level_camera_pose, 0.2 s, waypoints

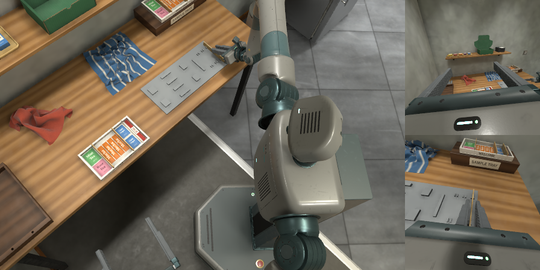R 177 1442 1116, -58 59 57, 70 0 71, 18. L -122 908 115, -55 7 83, 83 -11 55, 128. Base. Camera 1496, 7 91 40, 100 -8 0
R544860529442559557570500571018 L470727279445507583583489555128 B500500500

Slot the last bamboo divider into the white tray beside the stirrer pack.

R543864531442559557570500571018
